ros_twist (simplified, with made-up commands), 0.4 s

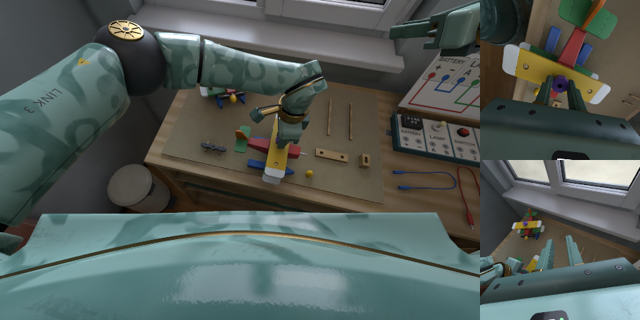R 491 -323 1180, 74 35 -57, 43 -90 -1, 24. L 389 -121 932, 0 0 -100, 100 -6 0, 29. Base. Camera 104 -1 1419, 41 0 -91, 0 -100 0

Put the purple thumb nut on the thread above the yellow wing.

right_twist: {linear: {x: 0.000, y: 0.000, z: 0.000}, angular: {x: 0.00, y: 0.00, z: 0.00}}
right_gripper: {position: 0.024}
left_twist: {linear: {x: -0.001, y: 0.000, z: -0.002}, angular: {x: 0.00, y: 0.01, z: -1.00}}
left_gripper: {position: 0.025}
cmd_vel: {linear: {x: 0.000, y: 0.000}, angular: {z: 0.000}}
